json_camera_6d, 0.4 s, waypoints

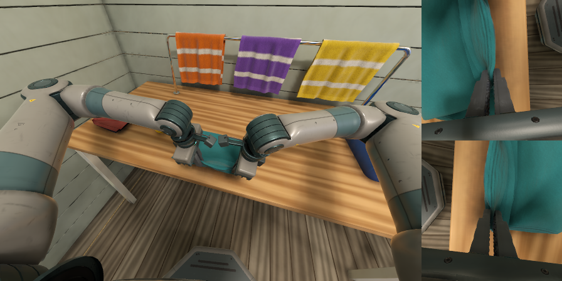R 95 109 531, -10 47 87, 31 -82 48, 7. L -44 85 555, 16 53 83, -25 84 -49, 8. Base. Head 5 45. Camera 492, 0 -71 -71
{"right": {"position": [0.095, 0.109, 0.531], "rotation": [-0.945, -0.320, 0.067, 0.312, -0.820, 0.480], "gripper": 0.007}, "left": {"position": [-0.044, 0.085, 0.555], "rotation": [0.955, 0.125, -0.267, -0.246, 0.837, -0.488], "gripper": 0.008}, "base": [0.000, 0.000, 0.000], "head": [0.088, 0.784]}

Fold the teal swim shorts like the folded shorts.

{"right": {"position": [0.094, 0.111, 0.529], "rotation": [-0.945, -0.319, 0.073, 0.312, -0.811, 0.496], "gripper": 0.006}, "left": {"position": [-0.046, 0.088, 0.553], "rotation": [0.957, 0.121, -0.265, -0.246, 0.825, -0.508], "gripper": 0.004}, "base": [0.000, 0.000, 0.000], "head": [0.088, 0.784]}
